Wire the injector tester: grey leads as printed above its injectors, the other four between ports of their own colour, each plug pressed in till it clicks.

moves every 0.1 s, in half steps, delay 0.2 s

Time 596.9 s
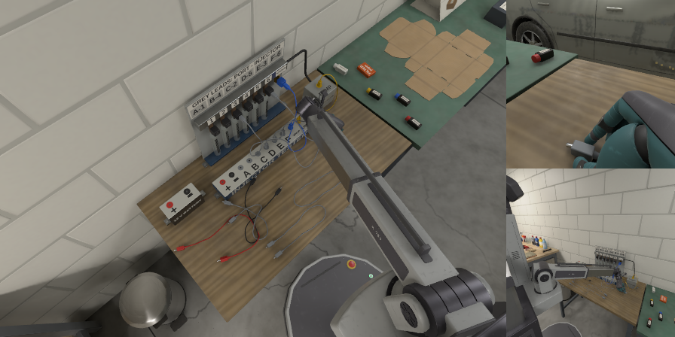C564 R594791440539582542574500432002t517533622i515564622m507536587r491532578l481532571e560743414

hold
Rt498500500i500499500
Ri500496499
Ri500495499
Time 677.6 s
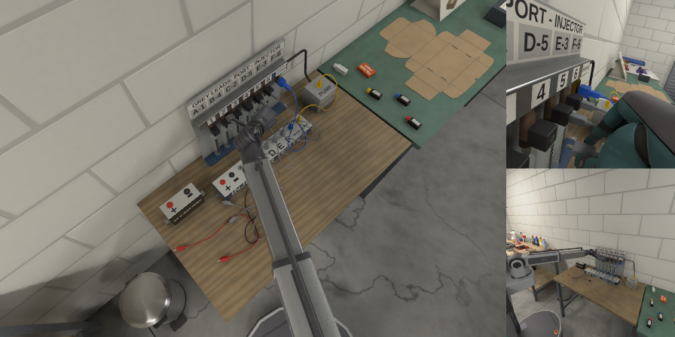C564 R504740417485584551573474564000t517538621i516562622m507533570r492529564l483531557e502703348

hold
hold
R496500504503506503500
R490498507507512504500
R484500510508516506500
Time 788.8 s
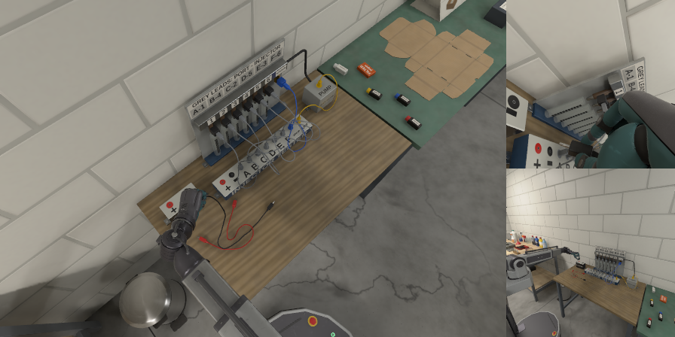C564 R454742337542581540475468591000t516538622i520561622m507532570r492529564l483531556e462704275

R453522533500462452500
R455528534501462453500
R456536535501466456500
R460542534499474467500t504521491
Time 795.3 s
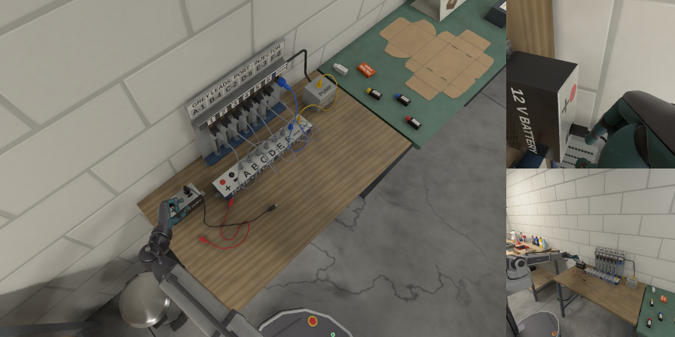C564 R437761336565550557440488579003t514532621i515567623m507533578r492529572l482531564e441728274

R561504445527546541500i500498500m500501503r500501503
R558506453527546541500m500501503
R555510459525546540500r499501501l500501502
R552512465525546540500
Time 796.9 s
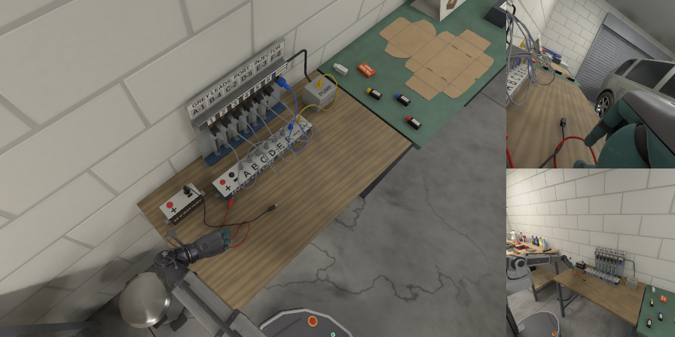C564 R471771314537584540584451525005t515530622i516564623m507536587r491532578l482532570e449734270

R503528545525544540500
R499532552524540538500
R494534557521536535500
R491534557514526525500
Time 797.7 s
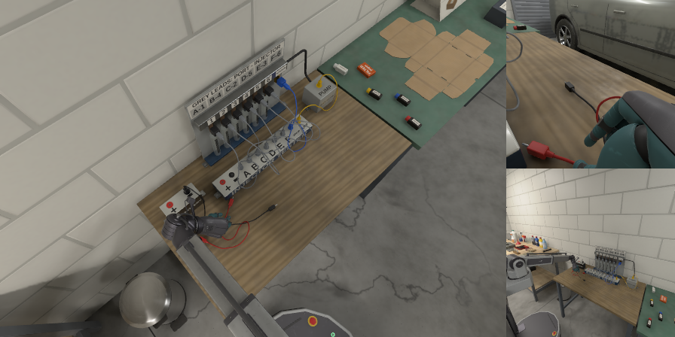C564 R470785335519583552594500467005t515530622i516564623m507536587r491532578l482532570e450736297

hold
hold
hold
R507508513499494501500
R511514525499488501500
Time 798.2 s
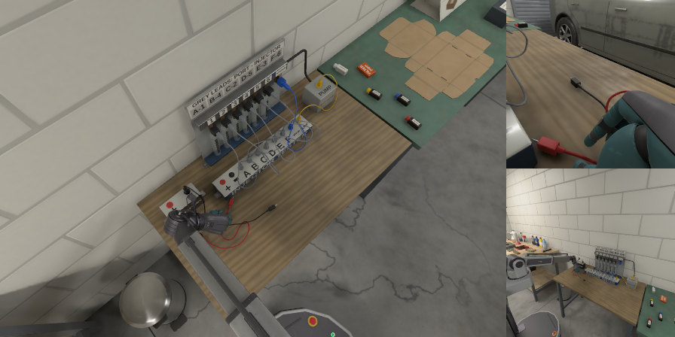C564 R470787337518583552594500467005t515530622i516564623m507536587r491532578l482532570e450738300

R516516535499484501500
R517512540497484500500
R516508535499490499500
R511506528500496500500
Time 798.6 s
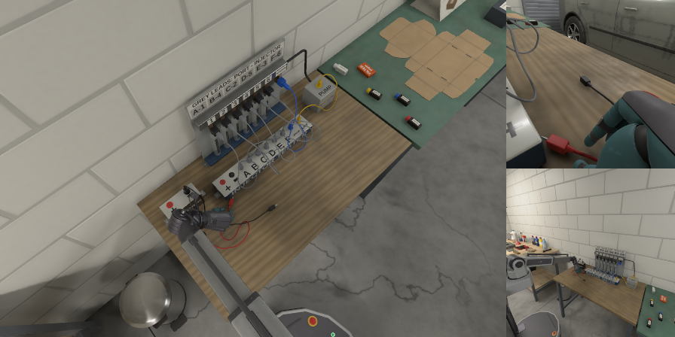C564 R472789341515584553596500472005t515530622i516564623m507536587r491532578l482532570e453740302

R508504523
R506502517
R504502510
Rt499499500
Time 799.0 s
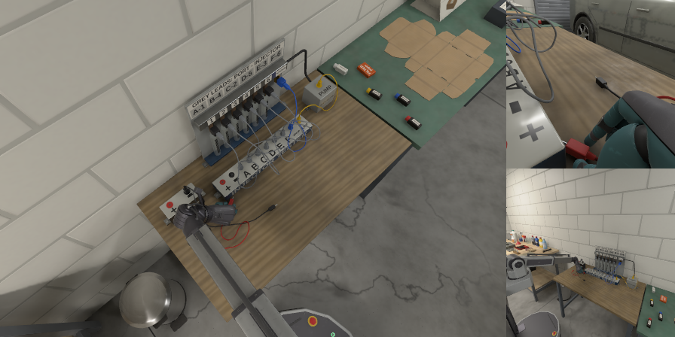C564 R474791347512584553598500478004t516531622i516564623m507536587r491532578l482532570e456741307

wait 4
R500500500
Rt498500500
hold
hold
Rt499503500i500497499
Rt500504500i501495499
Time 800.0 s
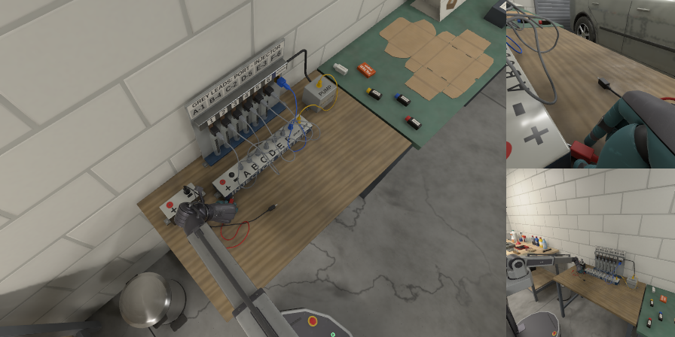C564 R475791349512584553598500478004t515531622i516564623m507536587r491532578l482532570e456741307

Rt500504500i500498500
Rt500504500i500503501
Rt500499500i500502500
Ri500499500
hold
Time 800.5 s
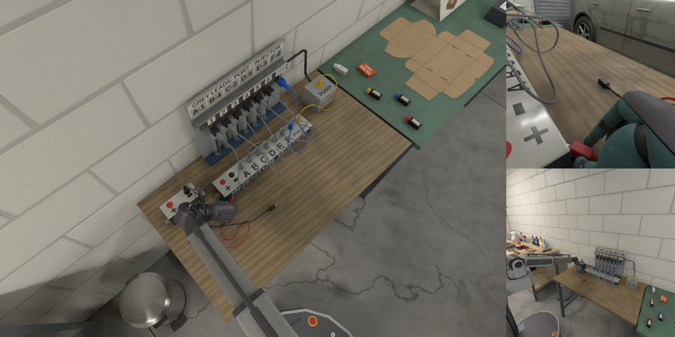C564 R475791349512584553598500478000t516534622i516563622m507536587r491532578l482532570e456741307

Ri499501500
Ri500499500
Ri501496499
hold
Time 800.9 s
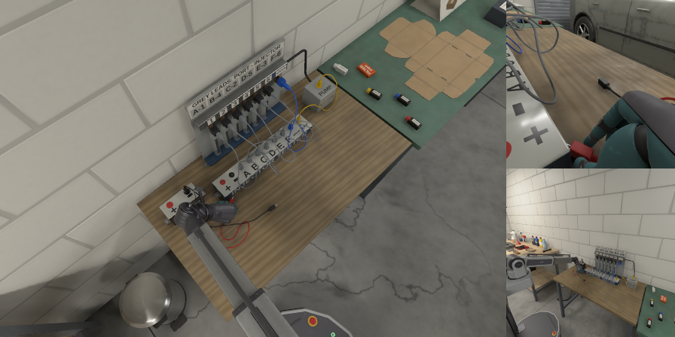C564 R475791349512584553598500478001t516533622i516562622m507536587r491532578l482532570e456741307

hold
Rt500505499i500499500
Rt501513496i501492498m500499497r500499496l501500498
Rt502520492i503484495m500498496l502499496
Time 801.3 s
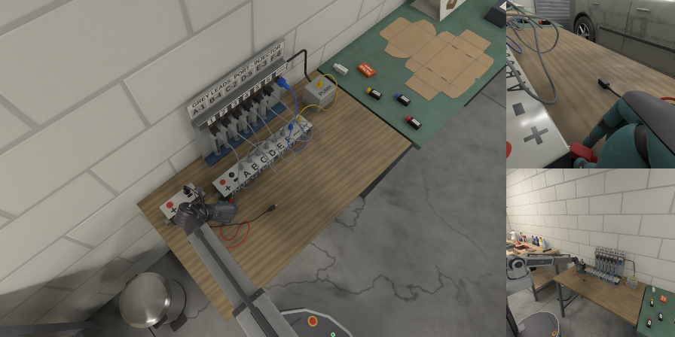C564 R475791349512584553598500478001t516532622i516560622m507536587r491532578l482532570e456741307

Rt501516494i502484495m500498496r501499496
R501498501t501508497i501491498m500498496r500499496l502500496
R501494501t501505498i500493498m500498496r500499496l502500496
R501488501m500499496r500499496
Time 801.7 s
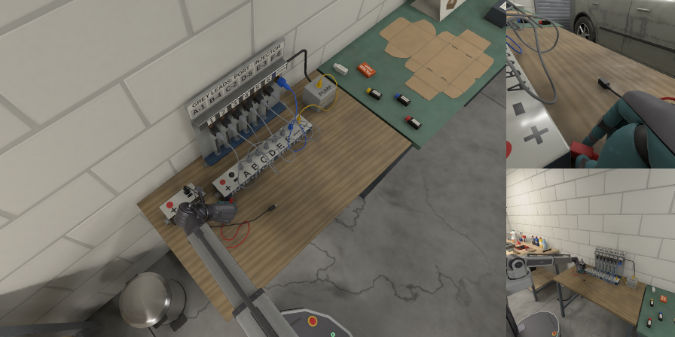C564 R475791349512584553598500478000t515536621i517560622m507534583r491531575l483531567e456741307

R501480501t502507498m500499496r500499496l501499496
R501466501501500501500i501494499m500499496r500499496l500499496
R506452500504500504500m500499496r500499496
R508432500506494503500m500499496r500499496l500500498
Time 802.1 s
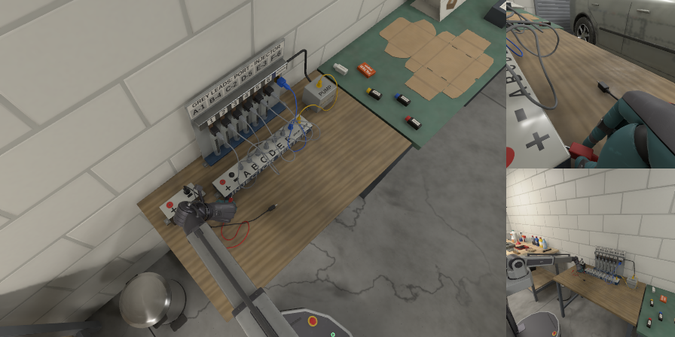C564 R475787349512584553598500478000t515534621i516559622m507533578r492529571l484530561e456739307

R510412501503486503500t501508497m500500496r500500496l500501498
R508396506497472497500
R510384510493458490500m500500497r500500496
R507382513490448484500t501510497i501492498m500501498
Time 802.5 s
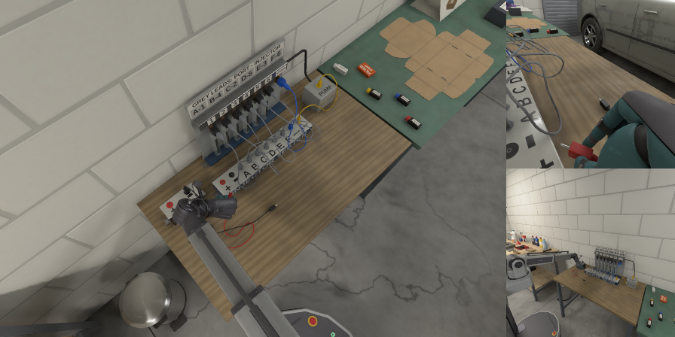C564 R476771349506583555599503485000t516534621i517559622m507532573r492529566l483531557e459726304

R503390514489444477500t501512496i501490497m500501498r500500497
R496402513489442472500t502514495i502488497
R486410508490444470500t502516494i502485496
R476418501492446469500t503517493i503483494
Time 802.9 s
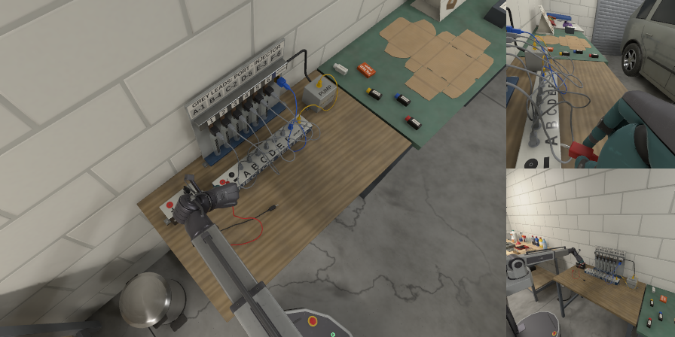C564 R476748351498587548597490523000t515535621i516559622m507533570r492529564l483531557e466706299

R469428497493446465500t503518492i503483494
R462438493493446462500
R453446487493448462500
R449456483493452462500
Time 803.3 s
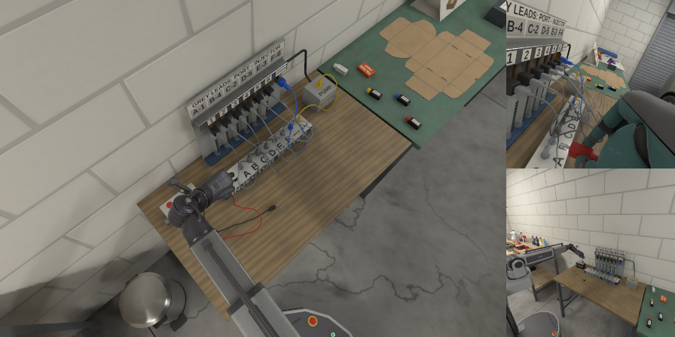C564 R471731351502591542575472559000t516536621i517559622m507533570r492529564l483531557e468694292

R445466482494452460500
R442478482494452458500
R439490482494454455500t503514494i501483494
R438502483494456455500t503516493i501481493
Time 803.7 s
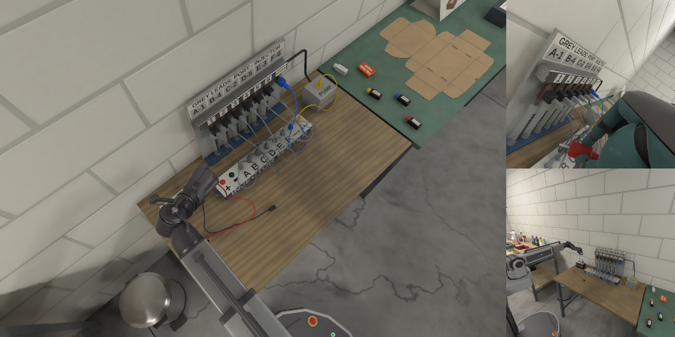C564 R460722347514591539539458582000t516536621i518559622m507533570r492529564l483531557e463688285

R436514484493458453500t503514495i501485495
R438526486493460453500t503517494i503484495
R439534487494460452500t502515495i502486496
R443542489494460452500t502513495i502488496
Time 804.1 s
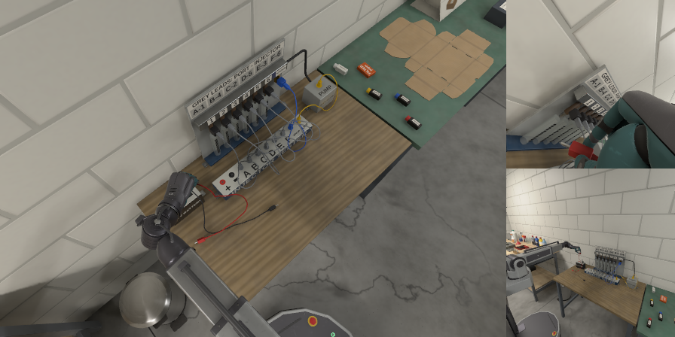C564 R447723343532585542496456590000t516535621i516559622m507533570r492529564l483531557e456689280

R443548489493462451500t502514494i502484495
R443554491494464449500t502516493i503483494
R442562493494464449500t502517493i503482494
R448568496496466451500t502519492i504480493
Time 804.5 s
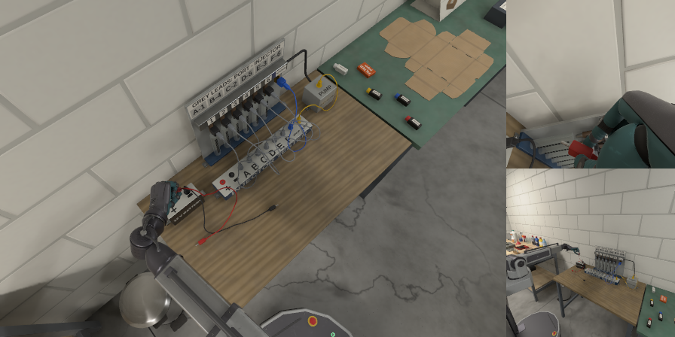C564 R435732340548572551457469585000t517536621i516559622m507533570r492529564l483531557e447698277

R449576497496468453500
R458576500494476463500
R467570504493486479500i497480492
R476556507494494492500t506518492i496480492
